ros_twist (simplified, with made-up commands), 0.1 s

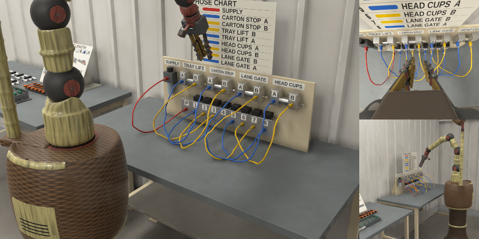R 597 -276 410, 45 -13 -88, -27 -96 1, 24. Base. Camera -959 -829 805, 85 37 -38, 39 -92 -2

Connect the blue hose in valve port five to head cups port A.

twist: {linear: {x: 0.005, y: -0.001, z: -0.003}, angular: {x: -0.03, y: -0.01, z: 0.02}}
gripper: {position: 0.024}
cmd_vel: {linear: {x: 0.000, y: 0.000}, angular: {z: 0.00}}
